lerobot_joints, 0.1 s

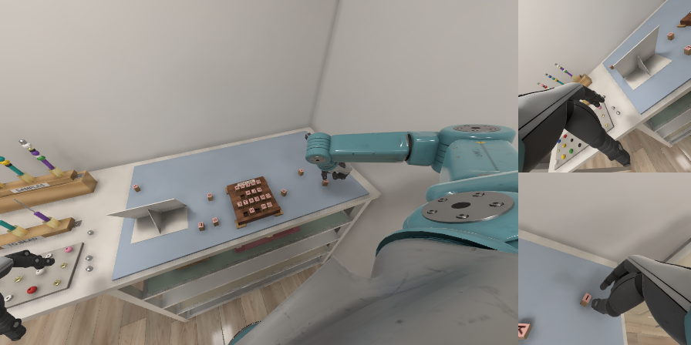R joints 44 80 -59 115 48 -106 166, 345 -525 73, 22 -15 -96, -57 -82 0, 12, tips 15 28 124, 15 66 126, 6 43 74. L joints -37 122 25 135 48 -42 80, 427 256 161, 0 0 -100, -98 20 0, 96, tips 15 12 123, 21 -106 124, 4 -106 125. Torso joints 333. Base. Head -35 45. Camera 126 -47 552, 58 -41 -71, -57 -82 0
{"right_j1.pos": 43.5, "right_j2.pos": 79.7, "right_j3.pos": -59.5, "right_j4.pos": 115.4, "right_j5.pos": 47.8, "right_j6.pos": -105.5, "right_j7.pos": 165.5, "right_grip.pos": 12, "right_thumb_x.pos": 15.2, "right_thumb_y.pos": 27.9, "right_thumb_z.pos": 124.4, "right_index_x.pos": 15.3, "right_index_y.pos": 66.2, "right_index_z.pos": 125.7, "right_middle_x.pos": 6.2, "right_middle_y.pos": 43.2, "right_middle_z.pos": 73.8, "left_j1.pos": -36.7, "left_j2.pos": 122.4, "left_j3.pos": 25.2, "left_j4.pos": 134.6, "left_j5.pos": 48.3, "left_j6.pos": -42.3, "left_j7.pos": 80.2, "left_grip.pos": 100, "left_thumb_x.pos": 15.1, "left_thumb_y.pos": 12.0, "left_thumb_z.pos": 123.1, "left_index_x.pos": 21.2, "left_index_y.pos": -105.7, "left_index_z.pos": 124.2, "left_middle_x.pos": 4.1, "left_middle_y.pos": -106.2, "left_middle_z.pos": 125.3, "t1.pos": 333.4, "forward.pos": 0.0, "left.pos": 0.0, "turn_left.pos": 0.0, "pan.pos": -35.0, "tilt.pos": 45.0}

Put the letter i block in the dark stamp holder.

{"right_j1.pos": 43.2, "right_j2.pos": 78.7, "right_j3.pos": -59.8, "right_j4.pos": 113.7, "right_j5.pos": 46.9, "right_j6.pos": -104.8, "right_j7.pos": 165.0, "right_grip.pos": 15, "right_thumb_x.pos": 15.2, "right_thumb_y.pos": 24.9, "right_thumb_z.pos": 124.4, "right_index_x.pos": 15.3, "right_index_y.pos": 68.2, "right_index_z.pos": 125.7, "right_middle_x.pos": 6.0, "right_middle_y.pos": 43.5, "right_middle_z.pos": 73.2, "left_j1.pos": -36.7, "left_j2.pos": 122.5, "left_j3.pos": 25.2, "left_j4.pos": 134.5, "left_j5.pos": 48.4, "left_j6.pos": -42.2, "left_j7.pos": 80.2, "left_grip.pos": 100, "left_thumb_x.pos": 15.1, "left_thumb_y.pos": 12.0, "left_thumb_z.pos": 123.1, "left_index_x.pos": 21.2, "left_index_y.pos": -105.6, "left_index_z.pos": 124.2, "left_middle_x.pos": 4.1, "left_middle_y.pos": -106.2, "left_middle_z.pos": 125.3, "t1.pos": 333.4, "forward.pos": 0.2, "left.pos": -0.3, "turn_left.pos": 0.0, "pan.pos": -34.9, "tilt.pos": 45.0}
